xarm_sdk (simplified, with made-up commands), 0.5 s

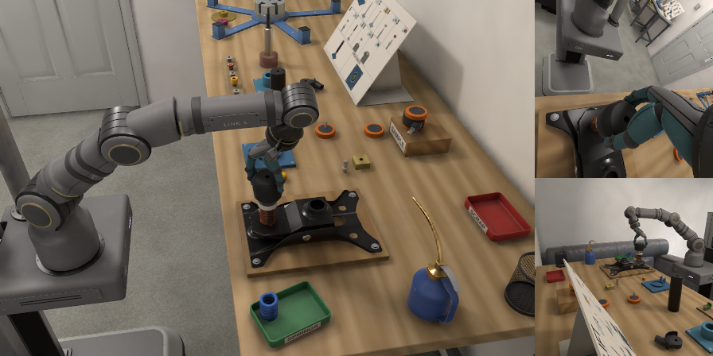R 506 -45 159, 13 -16 -98, -62 76 -21, 56, tips 12 5 104, 21 74 105, 6 75 105. Base. Camera 392 -816 817, 11 76 -64, 99 -15 -1
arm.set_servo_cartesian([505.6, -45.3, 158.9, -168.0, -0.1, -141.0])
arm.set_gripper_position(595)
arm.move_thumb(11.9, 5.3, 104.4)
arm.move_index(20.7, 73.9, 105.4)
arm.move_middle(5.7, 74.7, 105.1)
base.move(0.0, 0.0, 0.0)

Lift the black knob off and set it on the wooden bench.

arm.set_servo_cartesian([504.5, 15.1, 210.3, -167.9, -0.2, -166.6])
arm.set_gripper_position(437)
arm.move_thumb(13.9, 22.3, 103.3)
arm.move_index(19.0, 62.9, 105.1)
arm.move_middle(4.7, 64.6, 104.1)
base.move(-0.1, -0.1, 0.0)
